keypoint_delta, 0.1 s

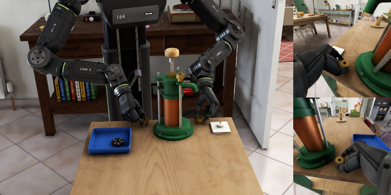R -36 629 1138, 63 76 -14, -21 0 -98, 10, tips 12 24 104, 13 56 105, 5 36 57, -8 34 51, -17 33 46. L 164 627 1137, -46 77 -45, -70 0 71, 11, tips 13 -23 104, 13 -55 105, 5 -37 58, -8 -34 52, -17 -34 47. Base. Camera 649, -2 43 90, 100 4 0

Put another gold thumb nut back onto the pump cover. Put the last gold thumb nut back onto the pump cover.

R500480499499499491503499510t502519494i503480493m500500499r500500499l500500499 L500479499508499493493499508t502480493i503519493m500500498r500500499l500501499 B500500500
